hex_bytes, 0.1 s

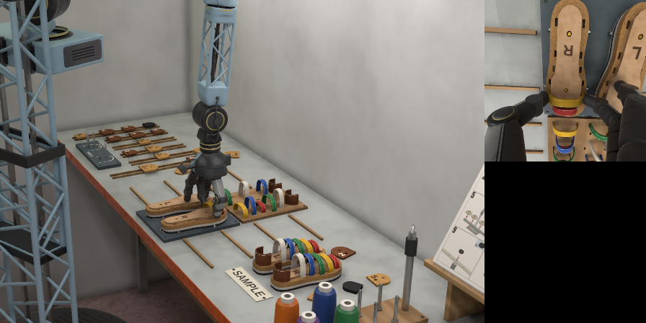R -85 961 2092, 0 100 1, -48 0 88, 58, tips 0 -40 175, 30 96 175, 0 41 176, -30 96 176. Base. Camera 1020, 0 36 93, 100 -1 0

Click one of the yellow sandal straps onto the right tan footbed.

8008017B5800800800B7D8007D281480080080080083F828800800800800800800
